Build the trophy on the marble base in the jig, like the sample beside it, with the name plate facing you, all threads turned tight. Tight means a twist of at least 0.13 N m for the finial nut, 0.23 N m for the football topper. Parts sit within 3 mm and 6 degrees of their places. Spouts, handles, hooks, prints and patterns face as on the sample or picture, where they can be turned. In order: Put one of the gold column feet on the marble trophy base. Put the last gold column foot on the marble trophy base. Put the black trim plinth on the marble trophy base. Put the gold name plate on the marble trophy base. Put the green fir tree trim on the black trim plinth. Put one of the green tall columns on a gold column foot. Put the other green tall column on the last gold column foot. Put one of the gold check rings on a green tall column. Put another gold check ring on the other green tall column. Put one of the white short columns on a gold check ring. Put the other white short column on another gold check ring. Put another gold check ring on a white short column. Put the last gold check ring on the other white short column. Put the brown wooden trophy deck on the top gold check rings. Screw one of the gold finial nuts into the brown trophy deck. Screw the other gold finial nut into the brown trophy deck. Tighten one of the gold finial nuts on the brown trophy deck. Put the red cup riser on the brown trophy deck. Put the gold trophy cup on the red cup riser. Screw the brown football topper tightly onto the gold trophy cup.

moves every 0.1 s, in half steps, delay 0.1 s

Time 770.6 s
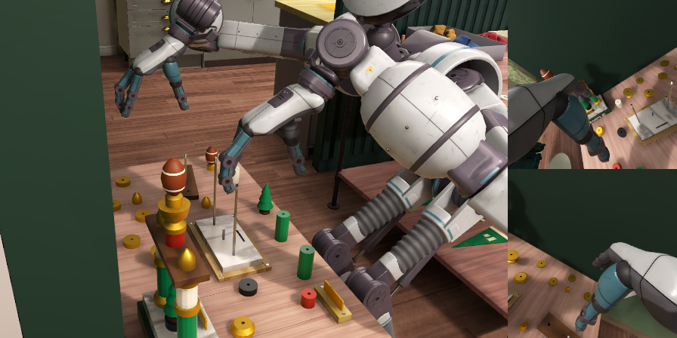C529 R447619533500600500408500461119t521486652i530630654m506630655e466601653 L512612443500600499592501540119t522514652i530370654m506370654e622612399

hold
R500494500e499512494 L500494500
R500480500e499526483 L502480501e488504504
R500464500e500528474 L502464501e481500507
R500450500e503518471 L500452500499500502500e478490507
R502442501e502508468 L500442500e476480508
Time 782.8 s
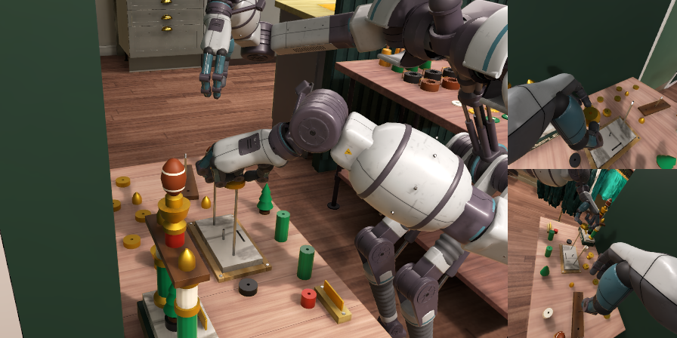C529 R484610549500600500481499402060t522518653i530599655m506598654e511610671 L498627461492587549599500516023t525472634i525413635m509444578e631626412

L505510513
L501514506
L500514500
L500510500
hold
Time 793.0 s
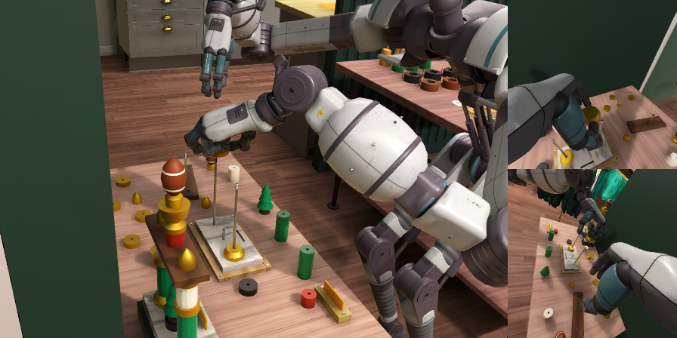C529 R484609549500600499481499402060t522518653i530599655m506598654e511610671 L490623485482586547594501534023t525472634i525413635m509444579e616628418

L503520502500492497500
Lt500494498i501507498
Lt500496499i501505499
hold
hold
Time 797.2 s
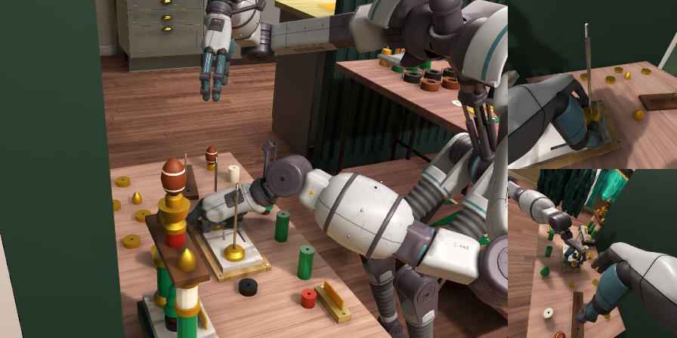C529 R484609549500600499481499402110t521493653i533624655m508623655e510610671 L487675492479587545591500541023t526472633i525413635m509444579e625650429

hold
Ri501503499
hold
Rt500508501i500496501m500496500 Lt499496499i501505499
Rt500512501i500493501m500492500 L500504500t500499500i500501500
Rt500513501i500490500m500490500 Lt500501500i500499500
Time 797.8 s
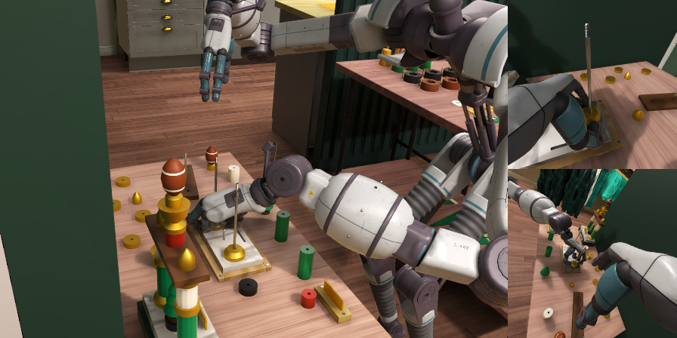C529 R484609549500600499481499402116t522491653i533627655m509628654e510610671 L487675492480587545591500541023t526472633i525412635m509444579e625650429

Rt500512500i500490499m500489500
Rt500511500i500490499m500489500 L500502500t500502500i500499500
Rt500511500i500490500m500489500 Li500499500
Rt500511500i500490500m500489500 L500488500t499506503i499495502m500500501
Rt500511500i500490500m500489500 L499468502498504499500t497506504i498492505m500501506
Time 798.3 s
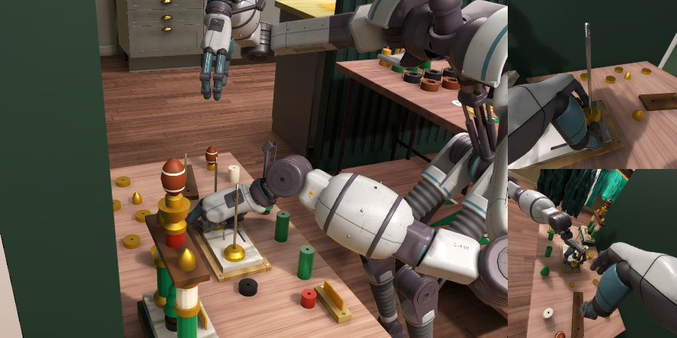C529 R484609549500600499481499402081t522510653i533610654m509611654e510610671 L487675492480587545591500541027t527475633i525411635m509444579e626650429

Rt500509500i500489500m500489500 L499438502496510499500t497505504i498494504m500502509
Rt500502500i500494500m500490500 L497416500491516499500t498501502i499498502m500502509
Rt500502500i500495500m500495500 L497400500490520498500m500500507e459438471
Rt500502500i500496500m500496500 L497390500488522496500t500499500i500501500m500499505
R502502490500502500500i500498500m500499500 L500390497488524496500
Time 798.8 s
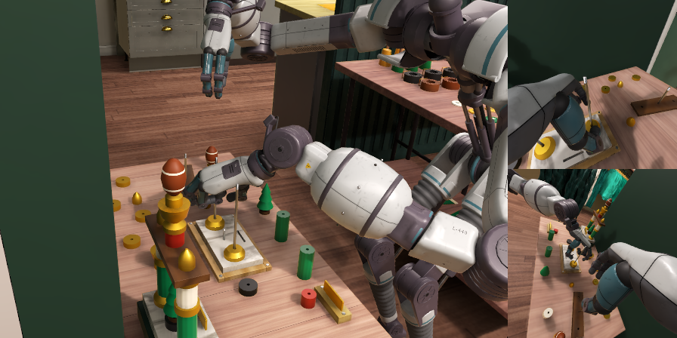C529 R484609549500600500481499402059t522518653i533598654m509597654e510610671 L487656492486590542595501530034t524480638i523404639m509446590e620642425

R506506470501504498500t501514498i500493499m500493498 L504396491488524496500m500500502
R513512443500508500500t500501500i500499500m501499500 L514408480488524496500
R519516418500512500500t500507499i500496500m500496500 L524420466488524496500
R524518402500514500500t499494501i500502501m500503501 L536434452488524499500
R525520395500514500500 L546446437489522502500e542450461
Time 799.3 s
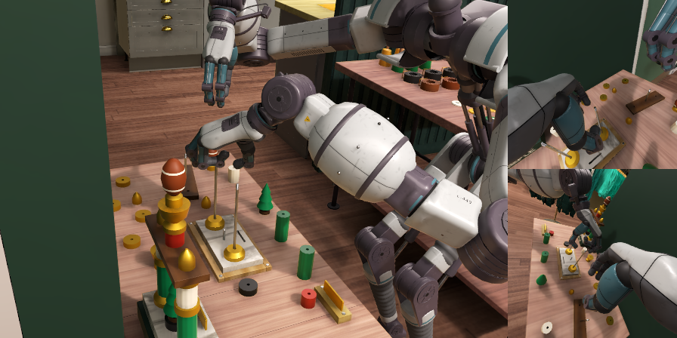C529 R487612536501600500475500403046t522526653i533593654m509592654e507612662 L491632487496594533600501509033t524479638i523405639m509446593e612626419

R527522392499514502500 L556458427489522502500
R527520392499516502500 L562462422489524502500
R527520392499516502500 L565468418489524502500
R526520394499516502500 L566470417487522501500
R524520392499514502500 L567470415487522501500
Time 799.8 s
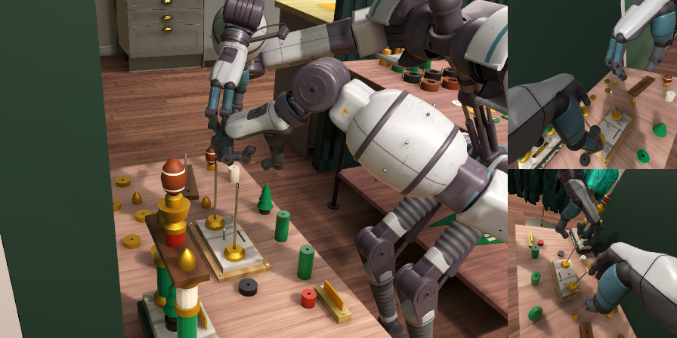C529 R493618509501600500462500408053t521521653i533595655m509595654e500616636 L506622468499597523599503489033t524479638i523405639m509446593e627615409

R526520394499514502500e493502395 L567470418489524502500
R527522392499516502500e496502397 L566470417489524502500
R527522392499516502500e502502396 L566470417489522502500
R525522391499516502500 L566470417487522501500
R524520392499516502500 L566470417487522501500e567458488
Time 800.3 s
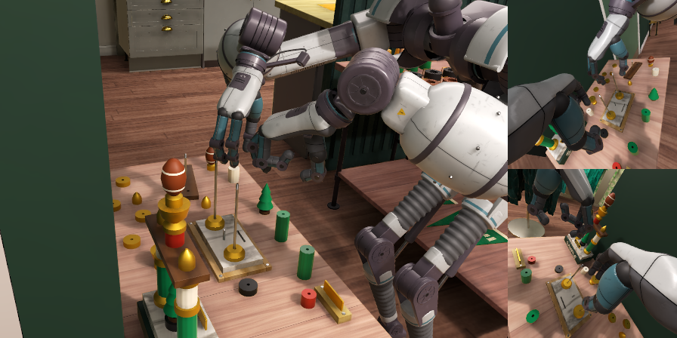C529 R500623481500600500450500414053t521521653i533595655m509595654e499618609 L523614446500599512595503468033t524479638i523405639m509446593e646606403

R525522395499514502500 L563472420487522501500
R525524395499514502500 L560472425489522502500
R523532404499516502500 L551478438492518501500
R519542413499516502500 L539482452493512500500
R514556432499516502500e525516444 L522490472496508499500
